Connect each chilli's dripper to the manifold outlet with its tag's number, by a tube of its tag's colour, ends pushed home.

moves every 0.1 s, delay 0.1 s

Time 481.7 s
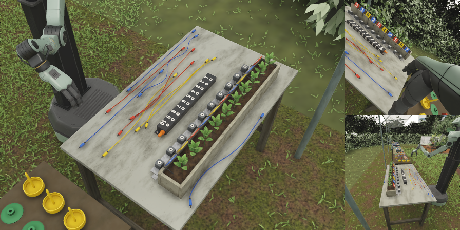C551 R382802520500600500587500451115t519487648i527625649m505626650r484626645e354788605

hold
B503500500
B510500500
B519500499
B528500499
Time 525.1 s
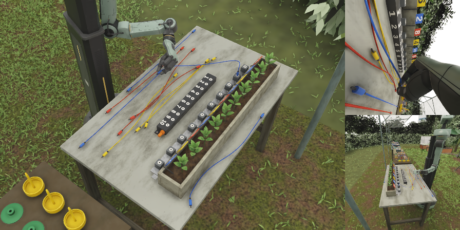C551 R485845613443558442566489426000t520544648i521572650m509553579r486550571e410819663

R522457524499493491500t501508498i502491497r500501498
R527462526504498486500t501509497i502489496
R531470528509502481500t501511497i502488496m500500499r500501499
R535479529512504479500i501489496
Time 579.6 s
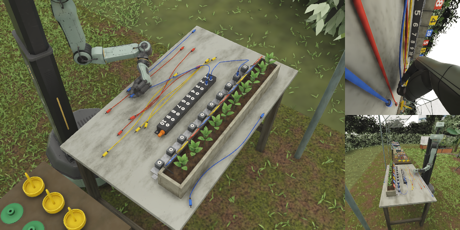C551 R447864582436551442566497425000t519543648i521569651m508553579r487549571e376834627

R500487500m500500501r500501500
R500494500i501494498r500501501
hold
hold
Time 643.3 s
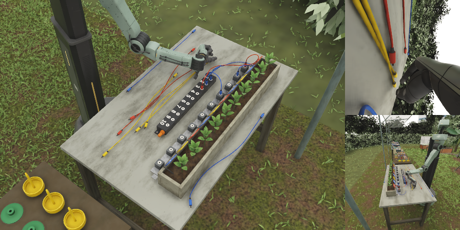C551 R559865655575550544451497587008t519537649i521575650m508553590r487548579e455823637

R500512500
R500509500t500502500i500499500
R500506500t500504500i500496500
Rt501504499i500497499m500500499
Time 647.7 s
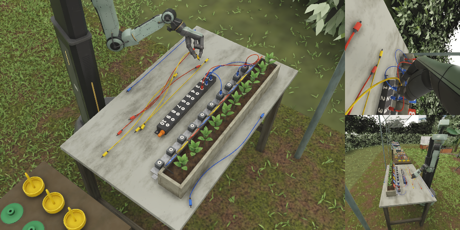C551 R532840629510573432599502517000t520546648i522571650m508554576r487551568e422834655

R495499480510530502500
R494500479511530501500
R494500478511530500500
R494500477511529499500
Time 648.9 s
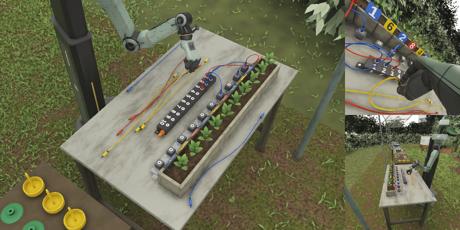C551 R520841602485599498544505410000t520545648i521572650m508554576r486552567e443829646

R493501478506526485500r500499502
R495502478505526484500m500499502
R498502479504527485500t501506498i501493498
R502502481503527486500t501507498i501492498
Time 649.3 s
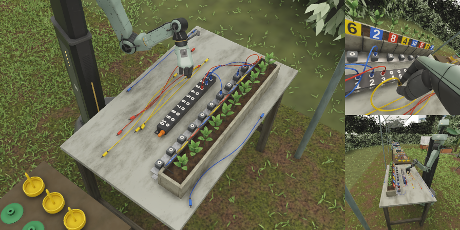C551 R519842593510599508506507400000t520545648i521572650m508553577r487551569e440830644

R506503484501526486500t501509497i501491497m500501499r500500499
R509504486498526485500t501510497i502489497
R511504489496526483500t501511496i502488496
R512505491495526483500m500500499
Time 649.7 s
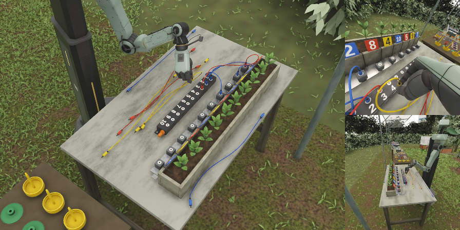C551 R525843585538592495463510407000t520545648i522571650m508554576r487551568e440830644

R513508492493524484500t501512496i502488496
R515513492492521485500
R512518493495516489500t501510498i501490497r500501499
R507521495498508495500t500506499i500494498
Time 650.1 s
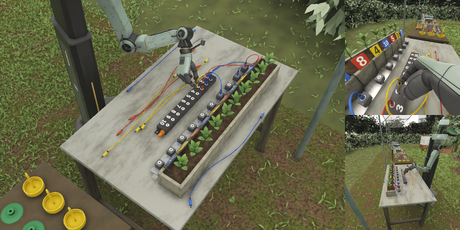C551 R530848581550583476442511419000t520545648i522571650m508554576r487551568e440830646

R503517498t501507498i501492498
R500508500t501506498i501493498
Rt501505498i501494498r500499501
Rm500500501
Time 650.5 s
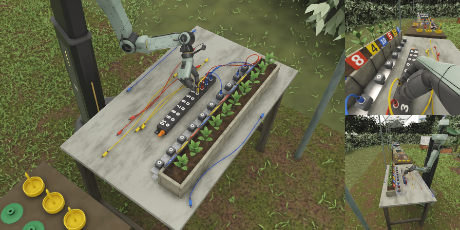C551 R531853581550583474441511420000t520545648i521571650m508554576r487552568e440830646

Rm500500502r500499502
Ri501495499
hold
hold
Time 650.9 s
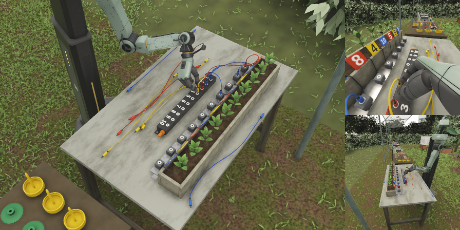C551 R531853581550583475441511420000t520545648i522572651m508554578r487551569e440830646

hold
hold
hold
hold
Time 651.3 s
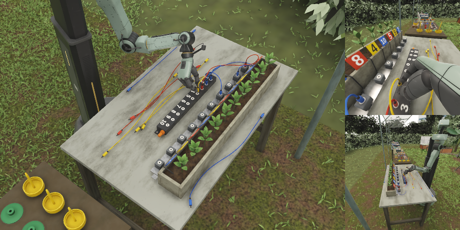C551 R531853581550583475441511420000t520545648i522572651m508554578r487551569e440830646

hold
hold
hold
hold
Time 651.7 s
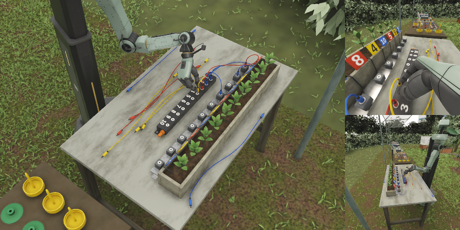C551 R531853581550583475441511420000t520545648i522572651m508554578r487551569e440830646

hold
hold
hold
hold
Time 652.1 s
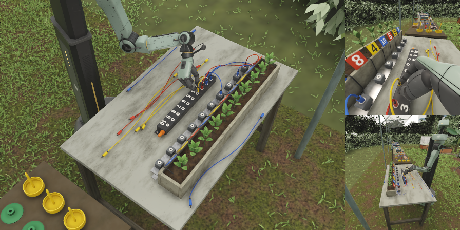C551 R531853581550583475441511420000t520545648i522572651m508554578r487551569e440830646

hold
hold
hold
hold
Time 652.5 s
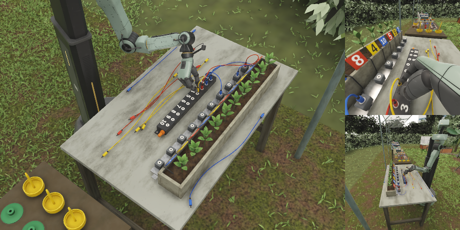C551 R531853581550583475441511420000t520545648i522572651m508554578r487551569e440830646

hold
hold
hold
R500502501499500500500
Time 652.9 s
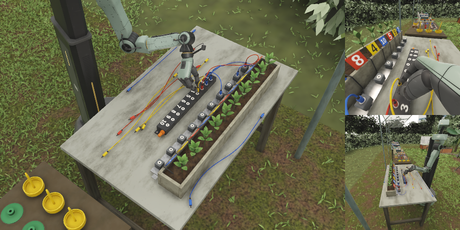C551 R531853581550583475441511420000t520545648i522572651m508554578r487551569e440830646

R500504501498500501500i500493498
R500505501498500501500
R500505500
R500504500
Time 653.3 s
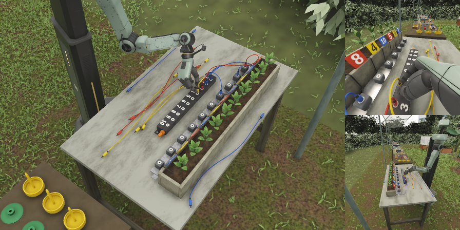C551 R531855581549583473441509420000t520545648i521571650m508554578r487551569e439830646

R499504500
hold
Rt501507498i501493498
Rt500509497i501491497m500500499r500500499
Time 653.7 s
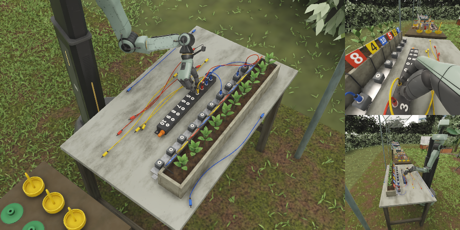C551 R531855581550582472441509420000t520545648i521571650m508554578r487551569e439830647

Rt501510497i502490497
Rt501511496i502489496
R500502500t501515495i502485495m500500499
R500504500t502517494i503482494r500501499
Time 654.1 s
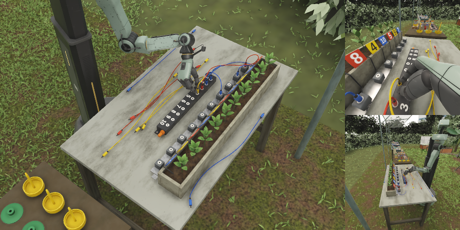C551 R531855581550582472441509420000t520546648i521571650m509554576r487551568e439830647

R500506500t501518494
R500507501i503482493
R500508501
hold
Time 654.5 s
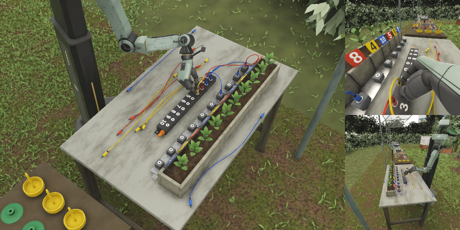C551 R531856581550582472441509420000t520546648i521570650m509554576r487552567e438831647

hold
R500502500
R501499500t501513496i502487496
Rt501505499i501495499
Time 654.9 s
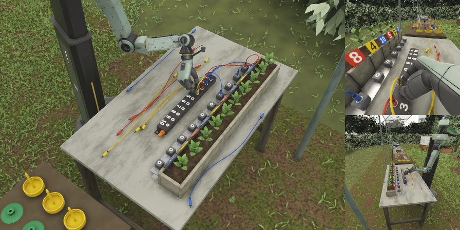C551 R531856581549582472441509420000t520546648i521571650m509554576r487552567e438831647

Rt501500500i500501500
Rt500499500
hold
Rt500499500i500500499
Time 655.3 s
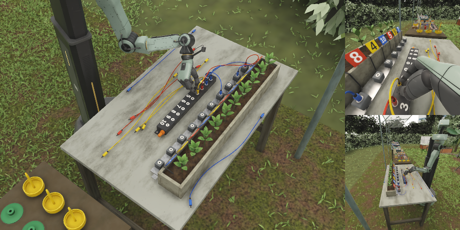C551 R531856581549583473441509420000t520544648i521572650m509554576r487552567e438831647

Rt500498500i499501500
hold
R500499500i500501500
R501495499499500503500t500498500m500499503r500498503
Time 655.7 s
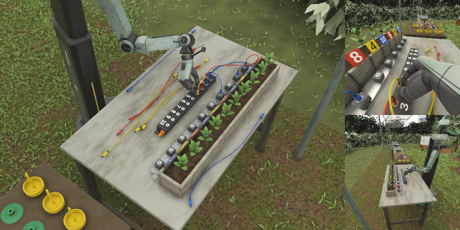C551 R531856581549583473441509420002t520542648i521573650m509554576r487552567e439831647

R503490498498500506500t500498500m500497505r500497507
R503488499498500507500t500497500m500499509r500497508
R503489499498500507500m500500505r500498507
R502493499m499500503r500500505
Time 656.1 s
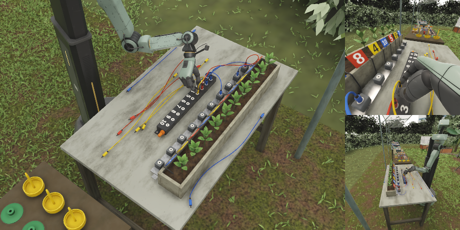C551 R532851580541586470440500420005t520539648i521574650m509552584r487548576e444829646

Rm499500503r500500504
Rm499501504
Rt500501500m500501505
Rt500504500i500496500
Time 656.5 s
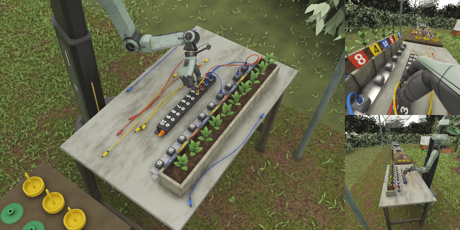C551 R532851580540586470440500420005t520539648i521574650m508553588r487548579e445828645

hold
Rt499504500
Rt500499500i500499500
Rt500504499i501496499m500500499r500500499
Rt500500501i500500501m500499500r500500501
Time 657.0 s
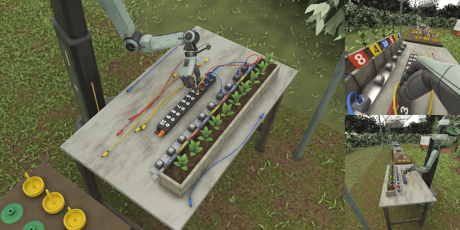C551 R532851580540586470440500420000t519543648i521570650m508553589r487548579e445828645

Rt500499500i500501500m500499500
Rt501506498i501494498m500500499r500500499
Rt501515495i502484495m500500496r500500496
Rt502518494i503482494
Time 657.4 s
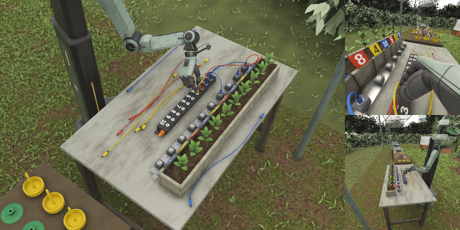C551 R532851580540586470440500420000t520546648i522566649m508552587r487548577e445828646

Rm500500496r500500496
Rm500500496r500500497
R500503500t501514495i502487495m500500496r500500497
R500505500t501513496i502488496m500500496r500500497
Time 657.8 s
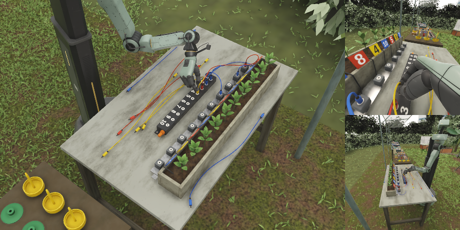C551 R532851580541586470440500420000t520546648i522566649m508552582r487548573e445828646

R499507501t500511496i501490496m500500496r500501497
R499509501t500510497m500500496r500501497
R499510501i501491497m500500497r500501497
R499512501m500501497r500501497
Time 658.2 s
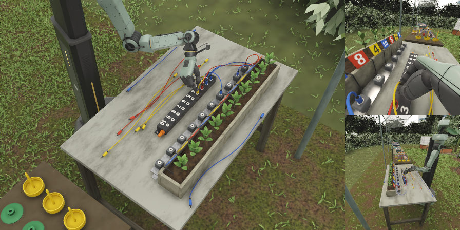C551 R532852580541586469440500420000t520545648i522566649m508552578r487550570e444829646

R499514501t501512496i502489496
R499515501t500512496m500501498r500502498
R499515501i502490496m500501499
R501514501
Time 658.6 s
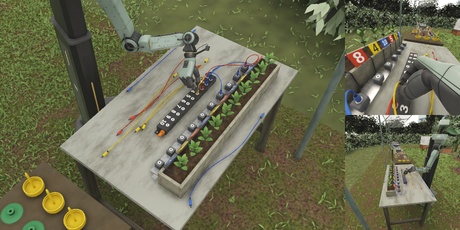C551 R532854580542586469440500420000t522546648i523566649m508554576r487552567e443829646

R502513502t499513496i501488496
R502513502t499515495i501485495
Rt500516495i502483494
R500515500
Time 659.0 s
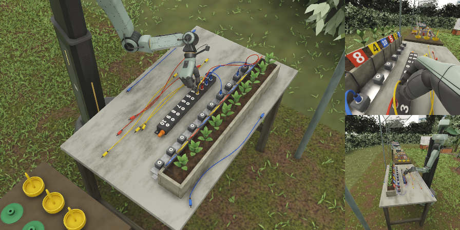C551 R532854581542585469440500420000t521547648i522567650m508554575r487552567e443829646

Rt500515495i503484494
Rt499514495i502486495
Rt499512496i502487495
Ri501488496
R501513501t499511496
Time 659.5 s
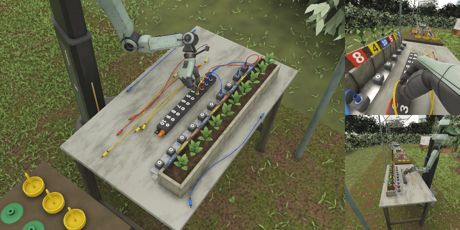C551 R531854580542585469440500420000t522547648i523567650m508554575r487552567e443829646

R502507500
R503501500
R502499500
R501499500
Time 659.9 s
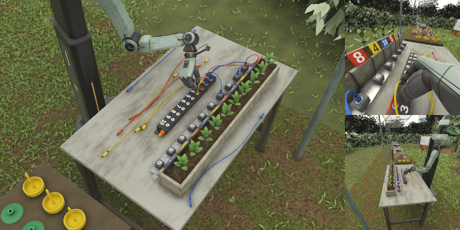C551 R532853580540586470440500420000t520547648i522568650m508554575r487552567e444829646

Rt500506498i501492497m500500502r500499503
Rt500498500i500500499m500498507r500497507
Rt499493501i499505500m500497510r500499509
Rt499492501i499506500m500499510r500499507
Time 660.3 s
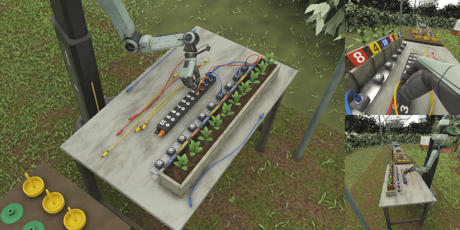C551 R532853580540586470440500420000t520544648i522570650m508552582r487549573e444829646

Rt500493501i499505501m500500507r500499506
R499499501t501497500i500502500m500501504
R493493507t501497500i500502500m500500503
R487486516t500498500r500500501
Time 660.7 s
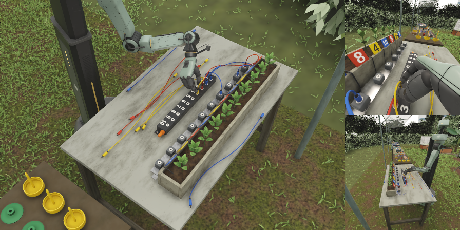C551 R531852582540586470440500420006t520538648i521574650m508552589r487548579e443829646

R485479525500499501500
R485474529501498502500
R481476522504490507500
R477480508506481512500
